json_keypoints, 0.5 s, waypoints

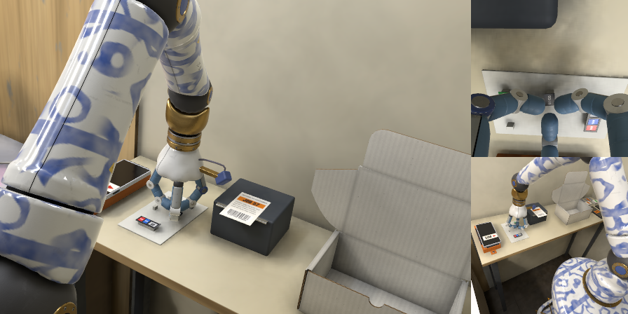R 534 154 16, 1 6 -100, -90 44 2, 11, tips 0 -14 132, 13 7 133, -10 6 131. Base. Camera -156 -310 558, 80 40 -44, 50 -86 12
{"arm": {"points": [532.5, 146.7, 135.9, 547.6, 147.4, 15.9, 519.9, 161.0, 16.5], "thumb": [0.0, -14.1, 132.0], "index": [12.6, 7.1, 132.9], "middle": [-10.1, 6.1, 130.7]}, "base": [0.0, 0.0, 0.000]}

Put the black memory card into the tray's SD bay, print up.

{"arm": {"points": [532.1, 148.2, 133.3, 546.1, 148.3, 13.3, 521.8, 162.8, 13.8], "thumb": [0.0, -12.7, 131.0], "index": [10.8, 4.5, 131.5], "middle": [-10.8, 5.9, 130.6]}, "base": [-0.1, 0.0, -0.001]}
